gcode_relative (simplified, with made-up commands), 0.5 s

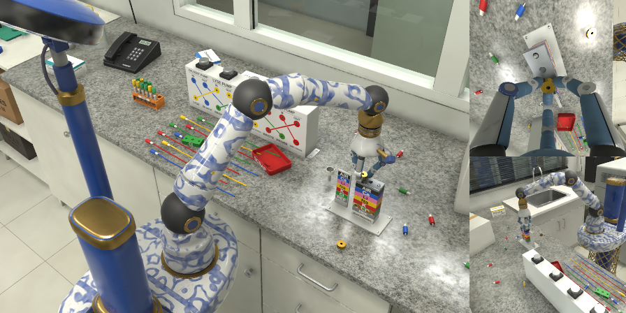R 514 -274 1056, 1 -1 -100, -60 80 -1, 19, tips 0 -17 147, 16 9 146, -14 9 146. Base. Camera -530 -692 2036, 58 50 -64, 62 -78 -5

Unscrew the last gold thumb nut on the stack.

G91 G1 X0.0 Y0.0 Z0.8 A-0.1 B-0.1 C-4.7 S6.1
M100 (thumb) 0.0 -14.9 6.4
M100 (index) 15.6 12.0 9.1
M100 (middle) -18.3 7.5 9.8
